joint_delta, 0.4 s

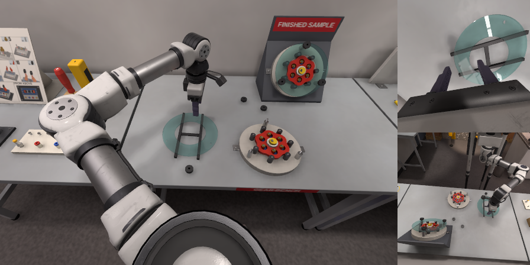R joints -53 96 85 98 83 94 50, 759 33 84, -1 -1 -100, -100 10 1, 62. Torso joints 622. Base. Head 3 50. Camera 246 4 549, 64 3 -77, 5 -100 0

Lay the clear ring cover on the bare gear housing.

R489478528484530474499500 B500500500
